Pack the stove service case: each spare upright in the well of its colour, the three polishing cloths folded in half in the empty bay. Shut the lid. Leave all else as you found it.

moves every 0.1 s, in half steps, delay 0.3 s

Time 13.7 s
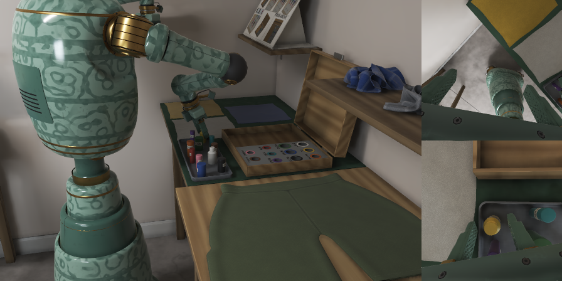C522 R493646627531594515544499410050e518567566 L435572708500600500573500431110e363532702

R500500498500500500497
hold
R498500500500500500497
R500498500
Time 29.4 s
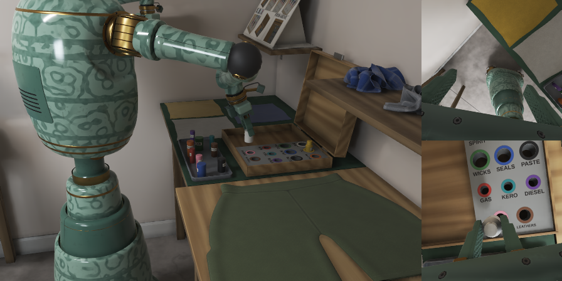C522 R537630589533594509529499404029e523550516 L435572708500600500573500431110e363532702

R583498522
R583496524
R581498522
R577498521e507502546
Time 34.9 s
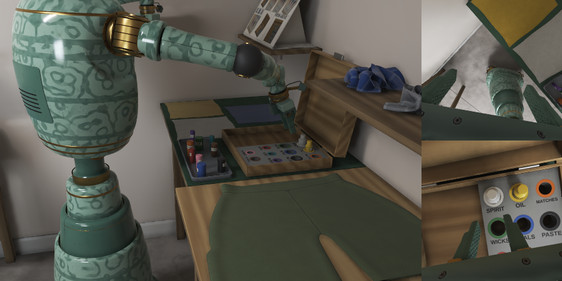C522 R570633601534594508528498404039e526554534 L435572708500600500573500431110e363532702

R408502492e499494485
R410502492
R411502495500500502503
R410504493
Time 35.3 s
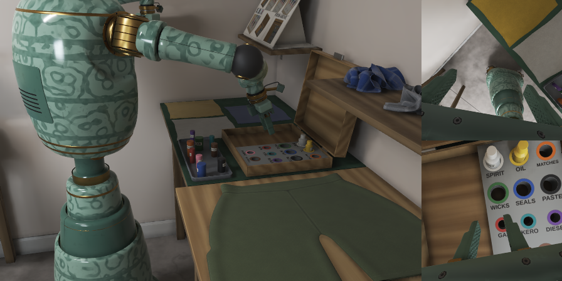C522 R548633599534594509528499404039e526553527 L435572708500600500573500431110e363532702

R412502493
R410502492
R410502493
R412502493
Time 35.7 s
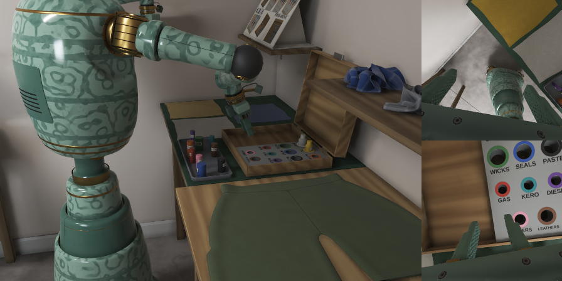C522 R532633598534594509528499404042e525554527 L435572708500600500573500431110e363532702

R412502493
R412502493e499518536
R412502493e500518543
R416502492
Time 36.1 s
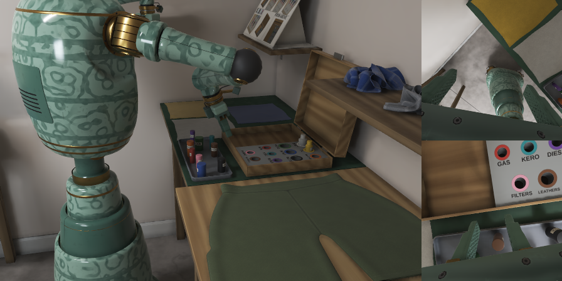C522 R513634597534594509528499404042e525557529 L435572708500600500573500431110e363532702

R422502493
R430508492
R442518493
R459530492
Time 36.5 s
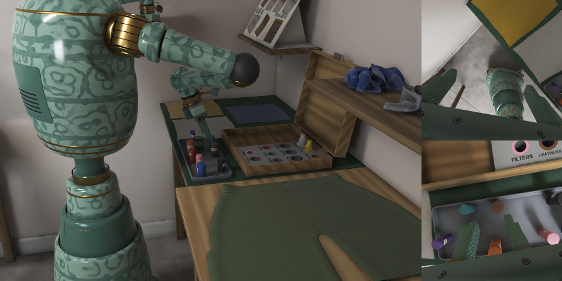C522 R495634595534594509529499404042e525561538 L435572708500600500573500431110e363532702

R477536493
R491538496
R496534499
R498528500
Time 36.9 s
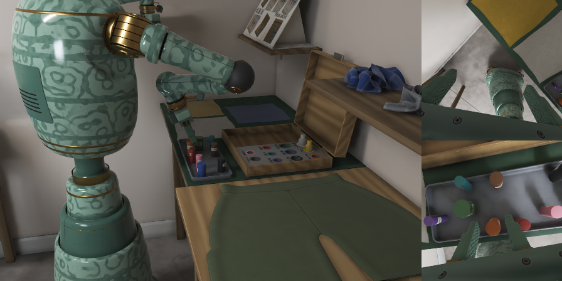C522 R484638594534594509529499404042e522568545 L435572708500600500573500431110e363532702

R498520500
R500510500
hold
hold
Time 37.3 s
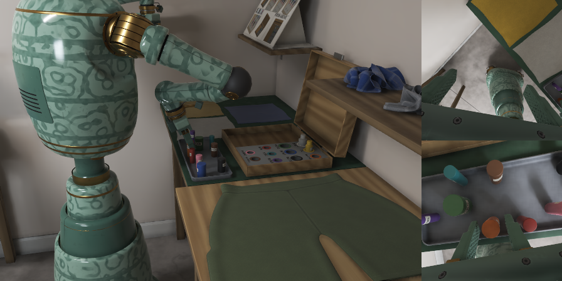C522 R483645594534594509528499404042e520573545 L435572708500600500573500431110e363532702

hold
R500500500500500500497
hold
R500500500500500500497
hold
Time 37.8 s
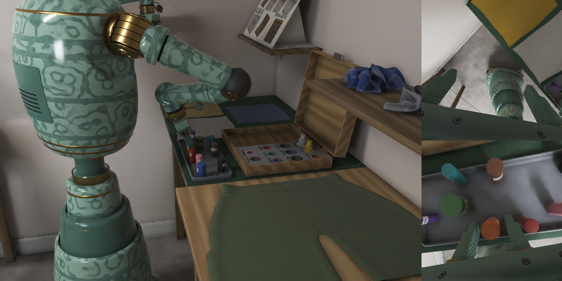C522 R483646594533594509529499404042e520573545 L435572708500600500573500431110e363532702

R498498500500500500497
hold
R500500500500500500497
R500500498
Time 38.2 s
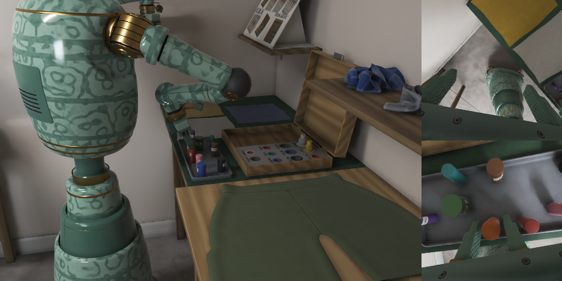C522 R483646594533594509529499404033e520573545 L435572708500600500573500431110e363532702

R500500498500500500497
hold
R500500500500500500497
hold
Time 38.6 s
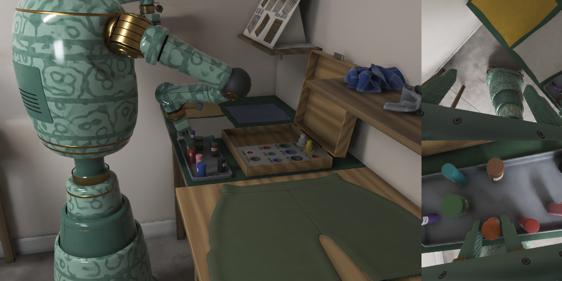C522 R483646594533594509529499404030e520573545 L435572708500600500573500431110e363532702

R498498500500500500497
hold
hold
R500500500
hold
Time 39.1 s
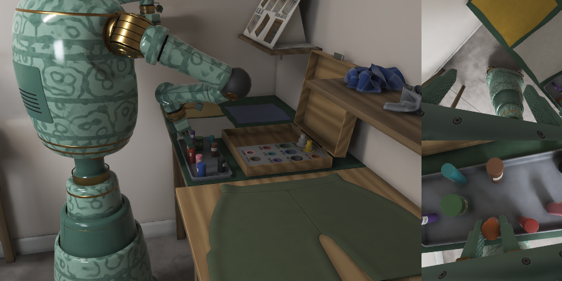C522 R483646594533594509529499404024e520573545 L435572708500600500573500431110e363532702

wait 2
R500480498
R500460498
R504444501e513468505
R512440502e518460501
R533446500
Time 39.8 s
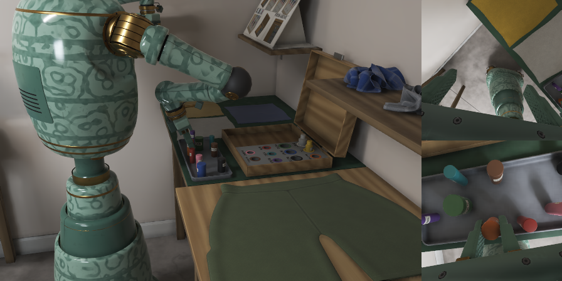C522 R483642594533594509529499404024e520572545 L435572708500600500573500431110e363532702

R552460496
R573476490
R584490486
R589496483
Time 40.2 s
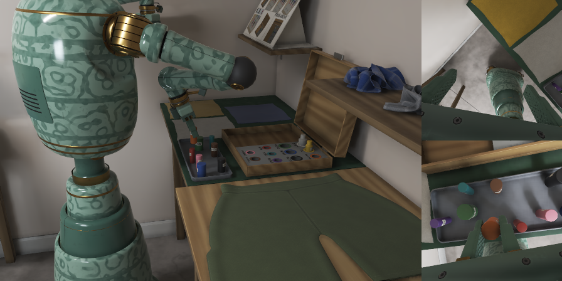C522 R488632594533594509529499404024e523565544 L435572708500600500573500431110e363532702

R589498483
R591498483
R591498483
R589496483
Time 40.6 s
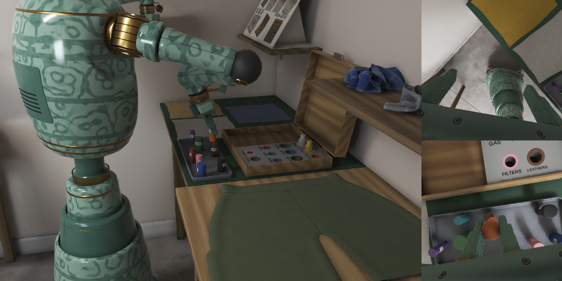C522 R506630591533594509528499404024e525557529 L435572707500600500573500431110e363532702

R587498482
R589498483
R591496483
R591496483e497482483
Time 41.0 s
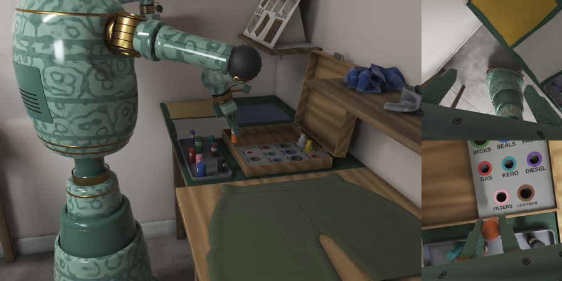C522 R525630587533594508528499404024e523552517 L435572708500600500573500431110e363532702

R589496483
R589496483
R589498483
R591498483
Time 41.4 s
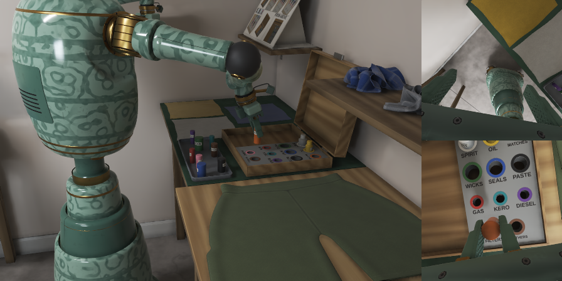C522 R545630584533594508528499404024e522549513 L435572708500600500573500431110e363532702

R589498483500498500500
R585496484
R580496485
R576498484
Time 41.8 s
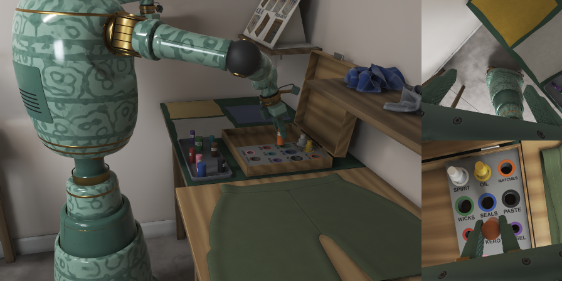C522 R564630580532594508528499404024e523548513 L435572708500600500573500431110e363532702

R568500487
R555504490
R542510492
R531518496
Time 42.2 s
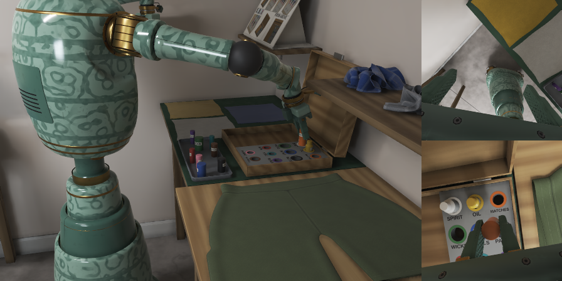C522 R581630577532595508529499404024e524549517 L435572708500600500573500431110e363532702

R518524501
R510526502
R506520501
R504512499
